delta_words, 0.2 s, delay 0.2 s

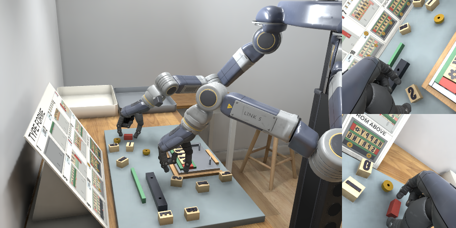R -148 475 1061, -14 99 -1, -99 -14 -6, 24, tips 15 19 125, 15 74 126, 6 43 74, -10 40 66, -22 39 59. L 25 438 755, 13 99 -2, 97 -13 -18, 24, tips 15 -20 124, 15 -74 125, 6 -44 74, -10 -40 66, -21 -39 59. Base. Camera 518, 1 35 94, 100 -3 0

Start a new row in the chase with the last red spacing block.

R down 1 close 8t500505500i500493500m500500500r500501499l500500500 L right 0t500500500i500500500m500500500l500500499 B500500500
